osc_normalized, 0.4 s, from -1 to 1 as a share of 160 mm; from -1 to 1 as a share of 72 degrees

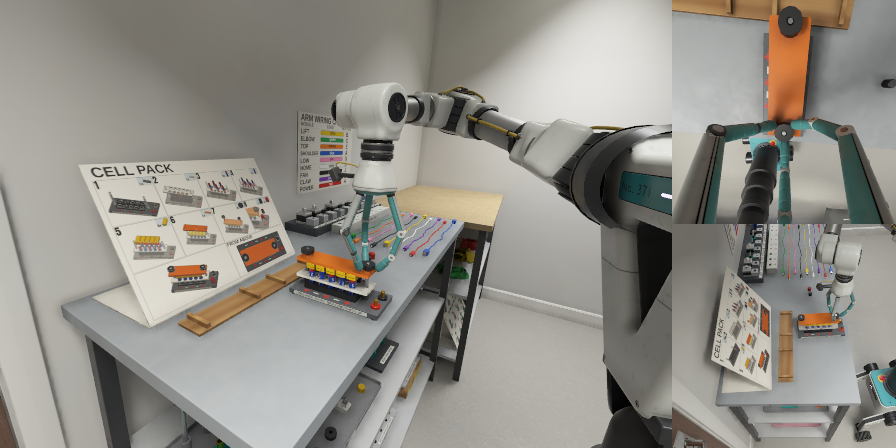R 414 -150 92, 0 0 -100, -56 -83 0, 28, tips 0 -20 199, 17 9 199, -18 12 200. Base. Camera 278 393 325, 35 -90 -27, -93 -37 5

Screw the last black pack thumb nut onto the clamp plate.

[0.000, 0.000, 0.000, 0.000, 0.000, 0.000, 0.56, 0.000, -0.025, 0.004, 0.041, 0.025, 0.001, -0.020, 0.008, 0.001, 0.000, 0.000, 0.000]
